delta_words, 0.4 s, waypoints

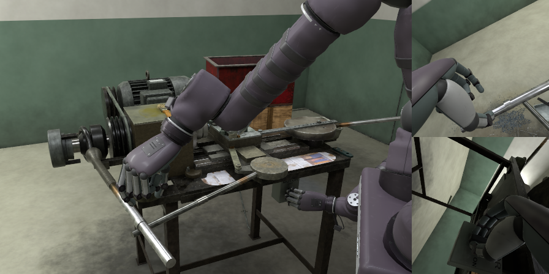R 347 757 1226, -39 21 90, -92 -13 -37, 10, tips 14 28 140, 21 52 141, 4 54 140, -13 54 137, -27 54 121. L -124 393 639, -9 98 15, 85 0 52, 25, tips 15 -13 139, 15 -71 141, 7 -35 79, -9 -32 70, -22 -32 63. Camera 1439, 0 38 93, 100 0 0

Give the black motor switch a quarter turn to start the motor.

R left 3 up 1 tipnear 8 tipleft 20 close 10t506545479i498479489m500488495r501493496l500496500 L right 0 close 1t500500500i500500500m500500499r500500500l500500500
